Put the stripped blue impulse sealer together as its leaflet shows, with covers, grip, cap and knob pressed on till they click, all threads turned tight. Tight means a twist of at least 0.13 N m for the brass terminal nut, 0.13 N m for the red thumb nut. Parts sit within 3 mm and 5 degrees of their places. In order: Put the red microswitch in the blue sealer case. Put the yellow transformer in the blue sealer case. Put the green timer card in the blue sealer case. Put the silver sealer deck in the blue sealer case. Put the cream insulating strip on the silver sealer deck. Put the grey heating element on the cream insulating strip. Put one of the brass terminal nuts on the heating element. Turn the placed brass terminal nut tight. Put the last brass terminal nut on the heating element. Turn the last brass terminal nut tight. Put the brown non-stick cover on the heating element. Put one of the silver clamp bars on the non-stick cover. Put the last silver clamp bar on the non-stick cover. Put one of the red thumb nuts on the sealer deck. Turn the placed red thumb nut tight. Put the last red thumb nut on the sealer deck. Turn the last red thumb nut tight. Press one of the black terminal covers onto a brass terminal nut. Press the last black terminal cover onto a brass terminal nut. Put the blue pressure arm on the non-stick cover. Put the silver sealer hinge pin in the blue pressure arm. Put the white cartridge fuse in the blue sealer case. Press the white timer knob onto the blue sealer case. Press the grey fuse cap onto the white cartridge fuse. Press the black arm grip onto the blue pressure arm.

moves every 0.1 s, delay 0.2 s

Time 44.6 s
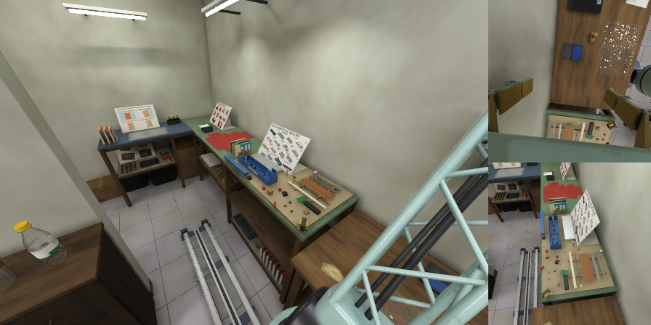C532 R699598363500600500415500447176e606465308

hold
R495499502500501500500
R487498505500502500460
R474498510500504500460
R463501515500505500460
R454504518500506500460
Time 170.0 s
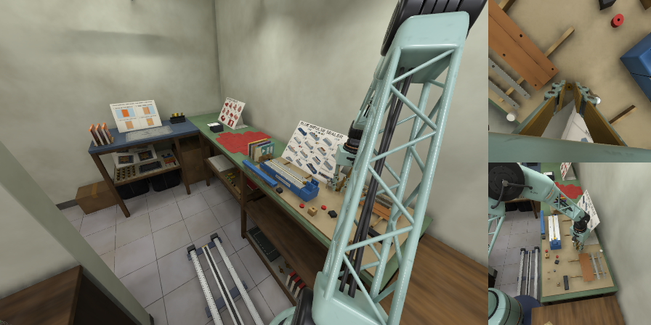C532 R631652430500600500405500530023e589482359

R500500500500500500487
hold
hold
hold
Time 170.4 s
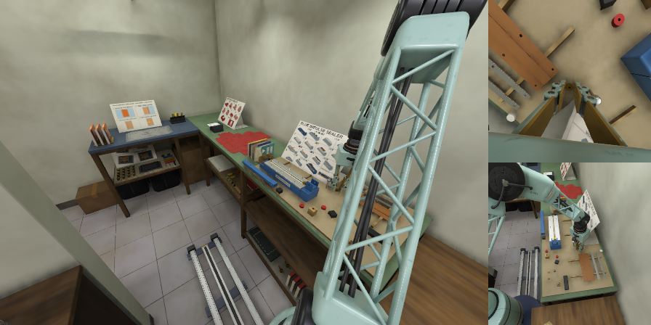C532 R631652430500600500405500530019e589482359

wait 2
R500491500
R500481500
R499470500
R498465502499501500500
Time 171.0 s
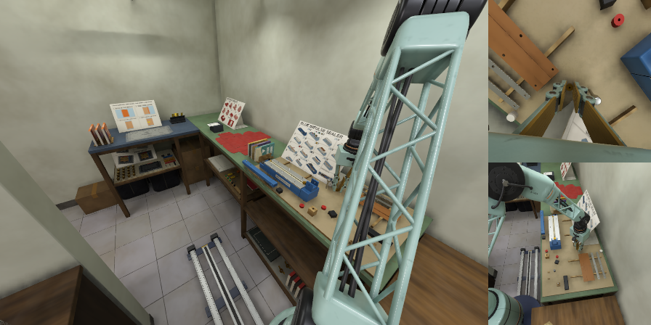C532 R631652430500600500405500530018e589482358

R489464507499502500500
R479467513499504500500
R468474519499505500500
R460478525499506500500
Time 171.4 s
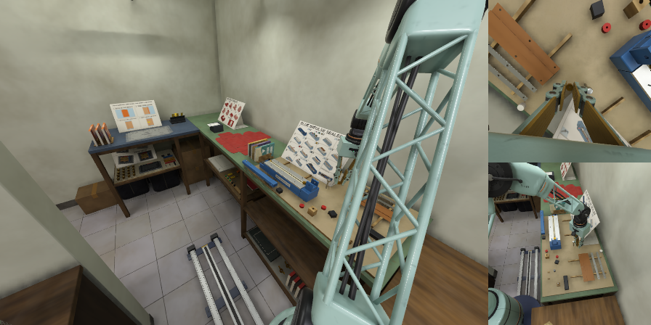C532 R629638431500600501405500532018e584476353

R456482528500507501500
R454486528500508501500
R454489528501508501500
R454492528501508501500
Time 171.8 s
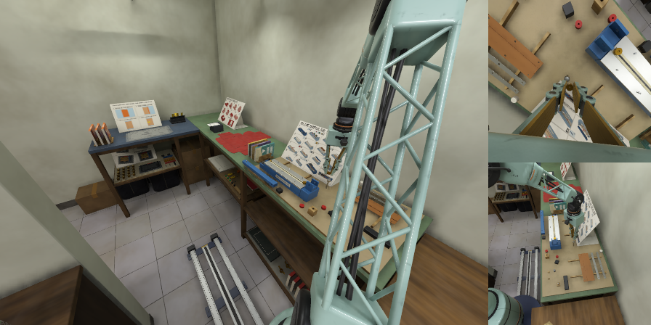C532 R614628440501600499408501540018e574473354

R454493528501508502500
R454495528501508502500
R453496528500507502500
R453497529501507501500
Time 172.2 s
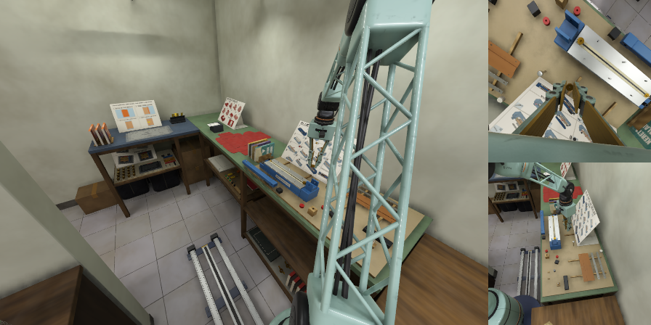C532 R595624452502600500414501551018e564474358

R453499529501508501500
R453500529501508501500
R453502529501508502500
R453503528501508502500
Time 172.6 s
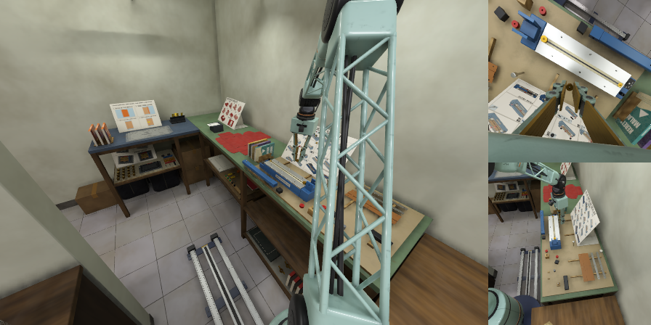C532 R576622464501600499420502560018e555477365

R454506528501508501500
R456508527501507501500
R462511524501506501500
R470513519502505501500
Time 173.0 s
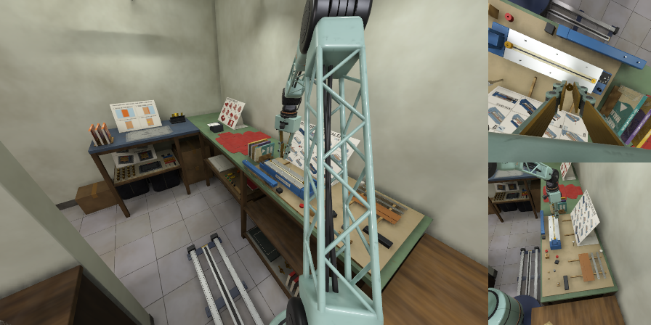C532 R556624475501600499428502569018e545482373

R481513512
R490510506502501501500
R497507502
R499504501
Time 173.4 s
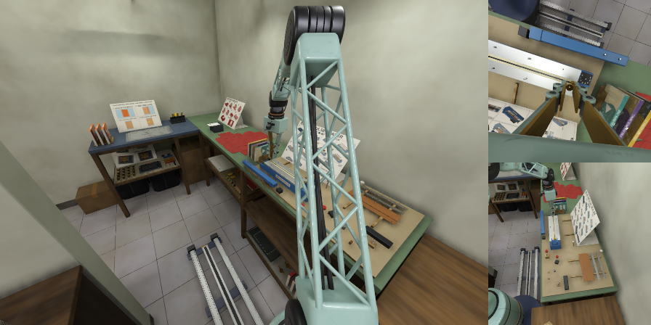C532 R543628483501600499433502574018e539488380

R500503500
hold
hold
hold
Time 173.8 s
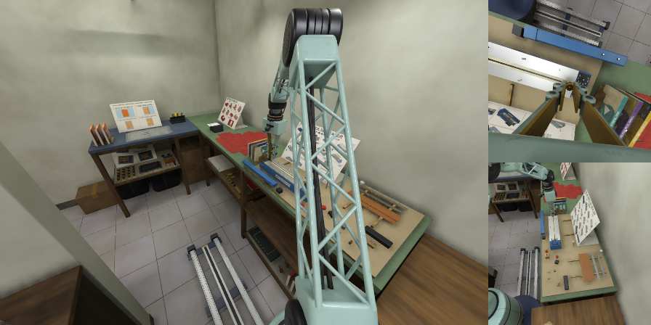C532 R542631484500600500433500574018e539488380

hold
R500502499
R499504499
R499506499
R499507500
R500507500
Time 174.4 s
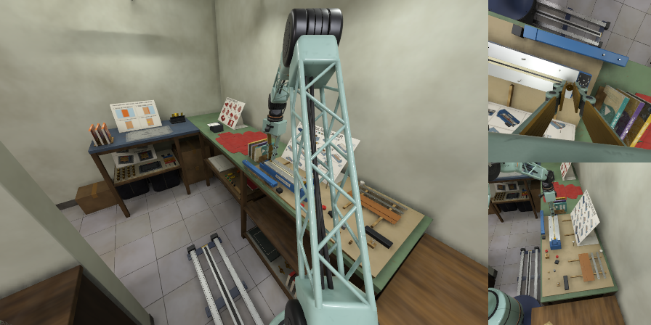C532 R542631484500600500433500574018e539489381

R500506500
hold
hold
hold
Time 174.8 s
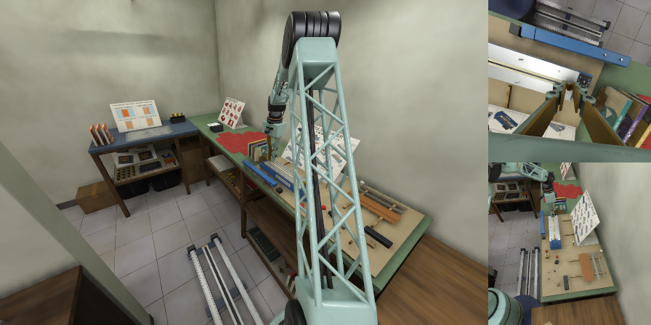C532 R542634483500600500433500574018e538490382

R500500500500500500510
R500500500500500500504
hold
hold
hold
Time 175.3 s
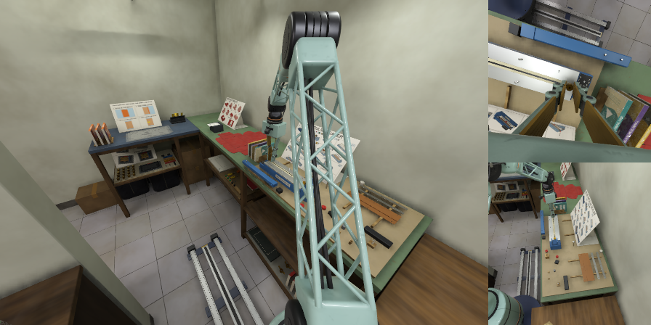C532 R542634484500600500433500574020e538490382

hold
R494502495
R490503491
R492502491
R501500496
R514500508
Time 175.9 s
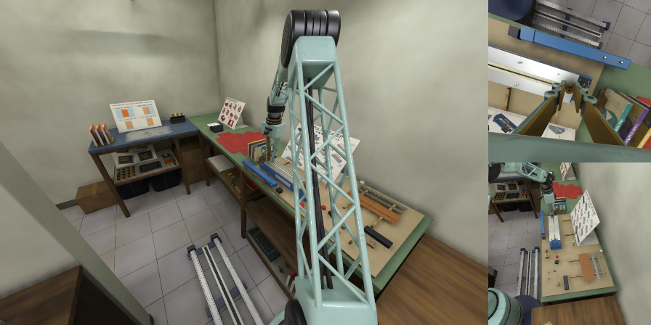C532 R540635482500600500433500574022e538489381

R522499518
R517499519
R502499511
R486499496
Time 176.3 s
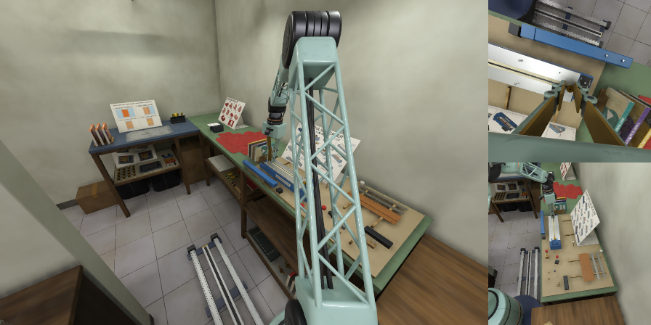C532 R542635483501600501433500574023e539490382

R477501483
R482500481
R498500490500501500500
R515500505
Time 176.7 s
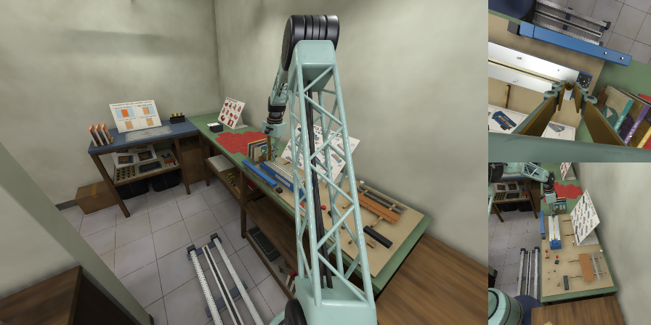C532 R541635483500600500433500574023e538490382

R522500518
R516500519
R502501511
R485500495
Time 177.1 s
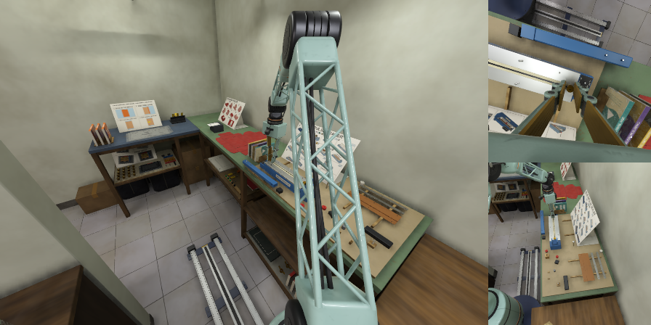C532 R543635484500600500433500574023e539490382

R477500482
R482500481
R497500489
R514500505
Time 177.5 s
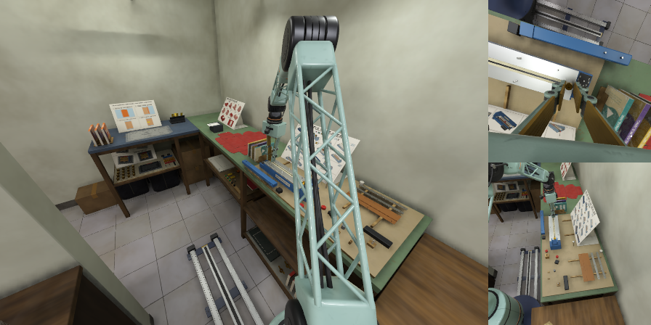C532 R541635483500600499433501575023e538490382

R522500518
R516501519
R501501510
R484500495
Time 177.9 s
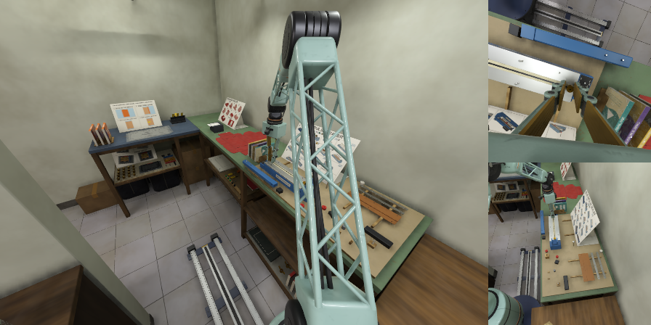C532 R544635484501600500433500575022e539490382

R477500483
R482499482
R498499490
R515500505
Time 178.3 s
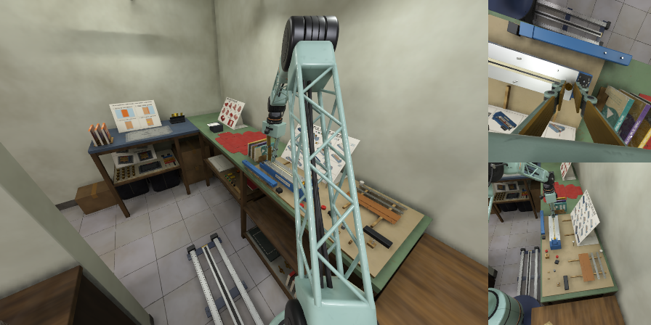C532 R542635485500600499433501575023e538490382

R522500517
R516501518
R501501510
R484500495
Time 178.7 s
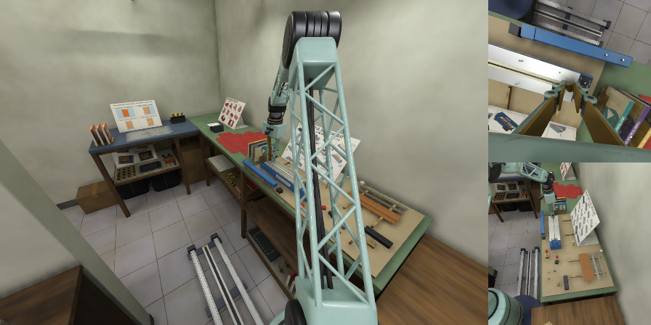C532 R544635484500600500433500575023e539490382

R477500483
R482500482
R498499490
R514499505
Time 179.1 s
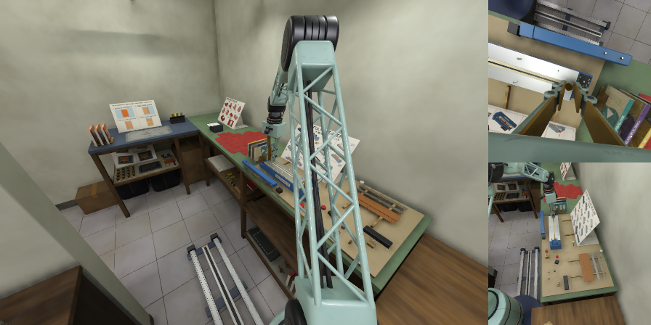C532 R542635484500600499433501575023e538490382

R523500517
R516501519
R501501510
R484500495
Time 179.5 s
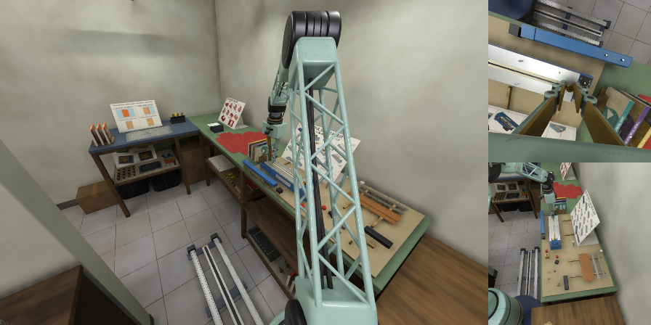C532 R544635484501600500433500575022e539490382

R477500483
R483500481
R496499488
R502500494
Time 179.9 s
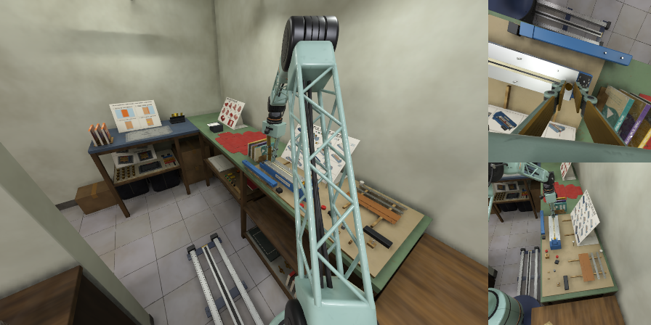C532 R541635483500600499433501575023e538490382

hold
hold
hold
R514500510
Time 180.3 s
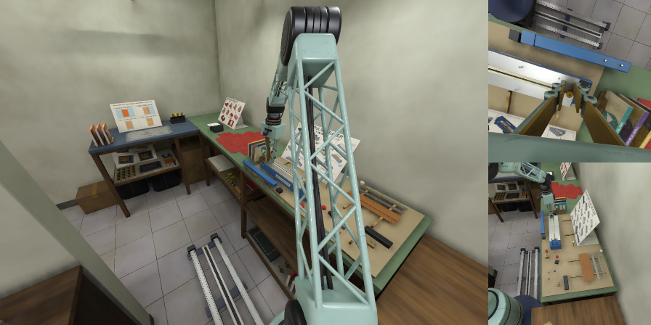C532 R539635480500600500433500575023e537488380

R524500519
R520501520
R503501509
R486500494
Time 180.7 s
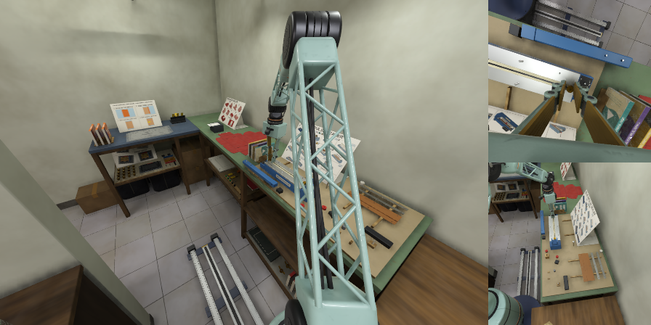C532 R544635484500600500433500574024e539490382

R477500482
R484499481
R500499490
R516500505
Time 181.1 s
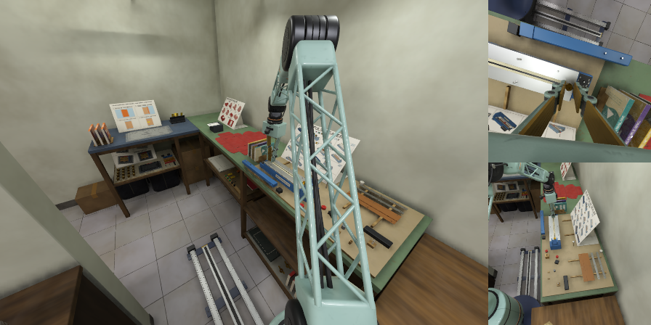C532 R542635484500600499433501575022e538490382

R524500517
R519501518
R503501510
R486500495
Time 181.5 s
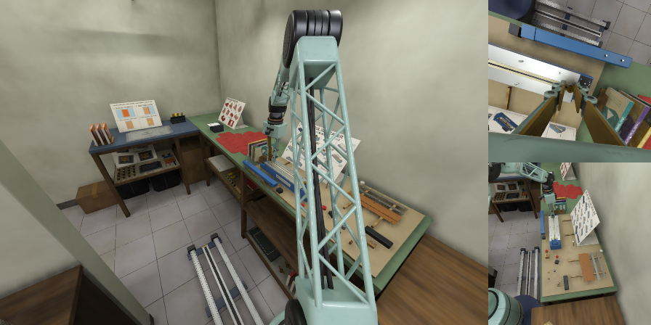C532 R544635484500600501433500574024e540490382

R478500483
R484500481
R500499489
R517500505
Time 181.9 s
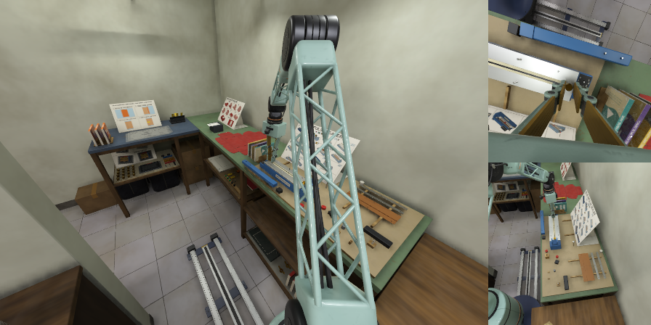C532 R542635484500600499433501575022e538490382

R524500518
R518500519
R503501511
R487500495
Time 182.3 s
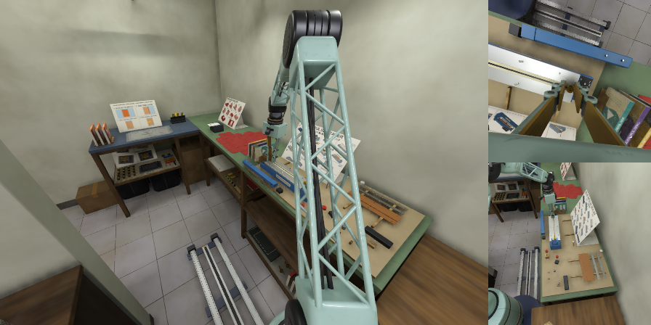C532 R542635483500600501433500574023e540490382

R479500483
R484499481
R500499489
R516501505
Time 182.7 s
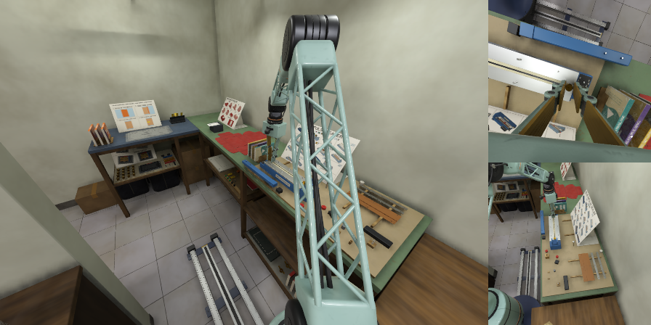C532 R541635483500600500433500575022e538490382

R523500518
R519501519
R503501510
R487500495
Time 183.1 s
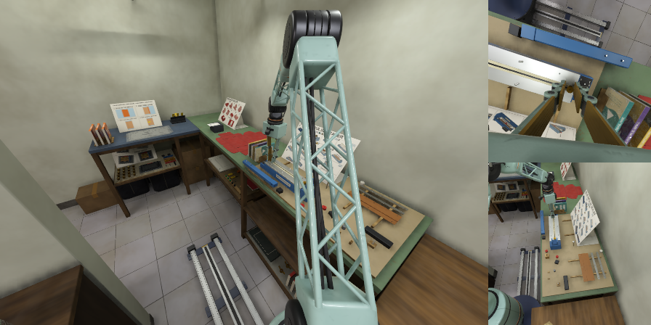C532 R544635484500600500433500574023e540490382

R478500483
R484500481
R497499488
R504500495
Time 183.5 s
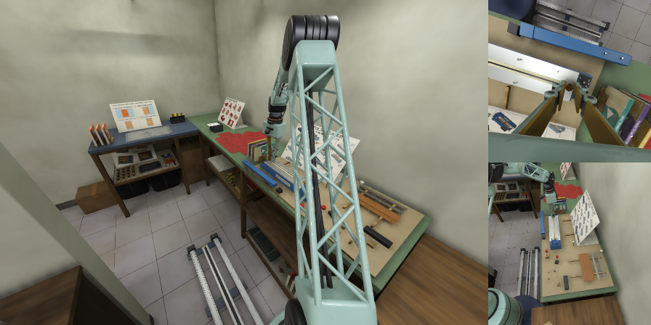C532 R541635483499600499433500575022e538490382

hold
hold
R507500504
R511500509
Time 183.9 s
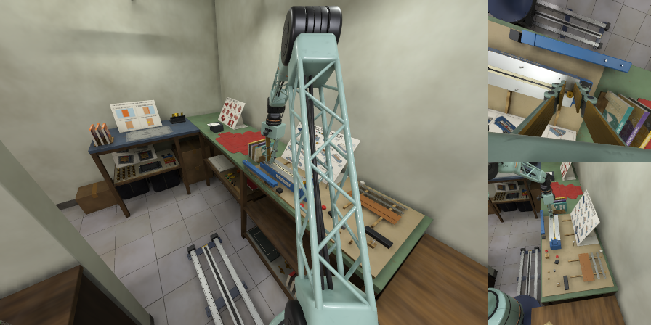C532 R540635480500600500433500574023e538488380

R511500509500500500477
hold
hold
hold
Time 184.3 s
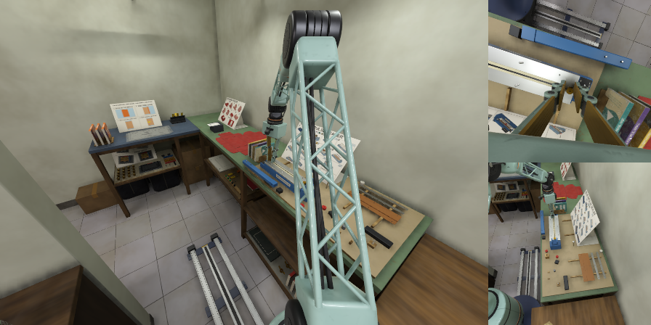C532 R542635482499600500433499574023e539489381

hold
R504500498
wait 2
R502500499
R500500500499502499500
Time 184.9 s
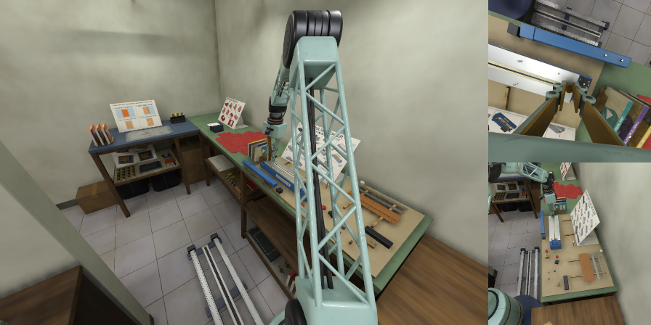C532 R542635483499600501433499574018e539489381

R499500501499508499500
R500500501499516499500
R500500501499520500500
R500500501500521500500
R500500501500520500500
